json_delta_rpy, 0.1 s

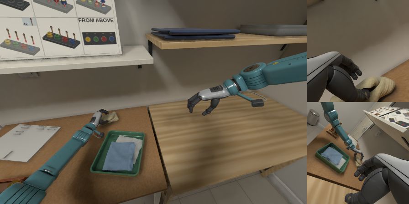R 447 -283 278, 8 19 -98, 37 91 20, 45, tips 15 17 124, 21 76 125, 4 76 125. L 728 201 56, 63 -35 -70, -74 2 -67, 37, tips 15 -21 125, 21 -73 125, 4 -73 125. Base. Head -12 38. Camera 162 -18 592, 77 -16 -62, -21 -98 0

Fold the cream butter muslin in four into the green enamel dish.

{"right": {"grip": 0.47}, "left": {"grip": 0.30, "index": {"index_x": 0.0, "index_y": 1.2, "index_z": 0.0}, "middle": {"middle_x": 0.0, "middle_y": 1.2, "middle_z": 0.0}}}
